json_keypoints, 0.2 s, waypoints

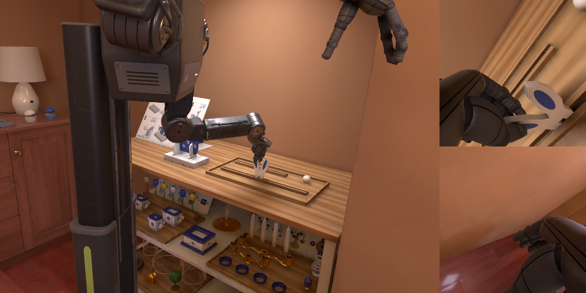R 441 -230 530, 0 0 -100, 100 0 0, 81, tips 13 -10 103, 18 89 104, 3 90 105, -11 90 102, -24 88 86. L 304 499 89, -21 11 -97, -48 -88 0, 3, tips 12 -31 104, 20 -47 106, 6 -47 105, -9 -34 52, -17 -33 47. Base. Camera 287 -788 532, -10 95 -29, 99 12 5
{"right": {"points": [441.5, -229.7, 650.5, 390.9, -229.7, 530.6, 491.5, -229.6, 530.4], "thumb": [12.5, -10.4, 103.3], "index": [17.8, 89.0, 104.3], "middle": [3.3, 89.6, 105.3], "ring": [-10.5, 89.9, 102.2], "little": [-23.7, 87.9, 85.8]}, "left": {"points": [328.9, 485.8, 205.4, 298.0, 489.4, 88.9, 309.1, 509.5, 88.9], "thumb": [12.4, -31.5, 104.3], "index": [20.2, -47.0, 105.6], "middle": [5.7, -47.1, 105.0], "ring": [-8.6, -33.8, 52.2], "little": [-17.3, -33.0, 47.1]}, "base": [0.0, 0.0, 0.000]}

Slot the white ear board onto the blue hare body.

{"right": {"points": [441.5, -229.7, 650.5, 391.0, -229.8, 530.6, 491.6, -229.7, 530.4]}, "left": {"points": [329.1, 483.6, 244.9, 299.1, 490.1, 128.5, 309.7, 507.1, 128.4], "thumb": [14.5, -50.0, 96.8], "index": [18.1, -37.7, 102.0], "middle": [5.0, -39.2, 101.1], "ring": [-8.6, -33.9, 50.7], "little": [-17.5, -33.0, 45.6]}, "base": [-0.1, 0.0, 0.000]}
